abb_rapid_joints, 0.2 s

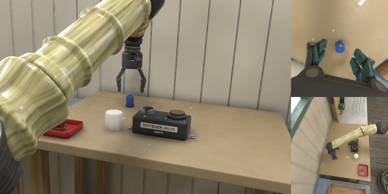R joints 124 28 27 60 -38 -73 4, 943 -418 80, 0 1 -100, -4 100 1, 80. Torso joints 489. Base. Camera -311 -457 386, 96 -2 -26, -1 -100 4
MoveAbsJ [124.2,27.8,26.6,59.8,-38.4,-73.2,3.8], vmax, fine, tool0;
g_MoveTo 79.7;
Set_torso [488.6];
Set_base [0.0,0.0,0.0];

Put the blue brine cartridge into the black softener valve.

MoveAbsJ [123.3,27.8,26.2,60.6,-38.3,-71.5,4.4], vmax, fine, tool0;
g_MoveTo 67.1;
